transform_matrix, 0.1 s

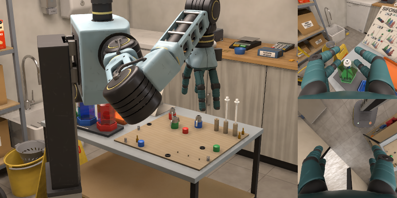R 241 -339 485, 0 0 -100, 0 100 0, 112, tips 19 -66 131, 19 66 131, -19 66 131, -19 -66 131. L -38 805 249, 17 87 -47, 98 -20 -1, 33, tips 18 24 131, 19 -25 131, -19 -24 131, -19 24 131. Base. Camera -138 -1297 839, 23 91 -33, 97 -25 -1
right matrix: -1.000 0.000 -0.001 0.241 0.000 1.000 0.000 -0.339 0.001 0.000 -1.000 0.485; gripper: 0.112; thumb: 0.019 -0.066 0.131; index: 0.019 0.066 0.131; middle: -0.019 0.066 0.131; ring: -0.019 -0.066 0.131
left matrix: 0.096 0.981 0.170 -0.038 0.456 -0.195 0.868 0.805 0.885 -0.006 -0.466 0.249; gripper: 0.033; thumb: 0.018 0.024 0.131; index: 0.019 -0.025 0.131; middle: -0.019 -0.024 0.131; ring: -0.019 0.024 0.131
base: 0.000 0.000 0.000

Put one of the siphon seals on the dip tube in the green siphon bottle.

right matrix: -1.000 0.000 -0.001 0.241 0.000 1.000 0.001 -0.339 0.001 0.001 -1.000 0.485
left matrix: 0.095 0.981 0.172 -0.039 0.456 -0.196 0.868 0.796 0.885 -0.005 -0.466 0.265; gripper: 0.032; middle: -0.019 -0.025 0.131; ring: -0.019 0.025 0.131
